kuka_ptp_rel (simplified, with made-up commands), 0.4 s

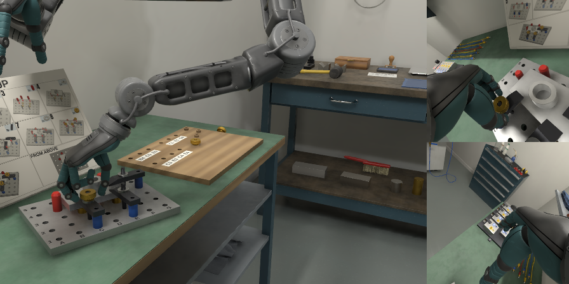R joints 47 7 -38 89 12 -93 37, 635 -48 371, 0 0 -100, 100 0 0, 96, tips 15 -12 123, 21 106 124, 4 106 125, -13 107 122. L joints 36 20 -71 83 37 -45 6, 480 -40 82, -1 1 -100, -59 81 1, 38, tips 15 -21 124, 23 -74 126, 6 -73 125, -10 -40 66. Torso joints 553. Base. Camera 1220 391 471, -92 -21 -32, -22 97 1

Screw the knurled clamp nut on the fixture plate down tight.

R: PTP_REL {A1 0.06, A2 0.00, A3 0.02, A4 -0.09, A5 0.01, A6 0.05, A7 -0.05}
L: PTP_REL {A1 -13.13, A2 -11.73, A3 10.60, A4 0.81, A5 -40.69, A6 -21.52, A7 44.84}
L: GRIP(38.1)
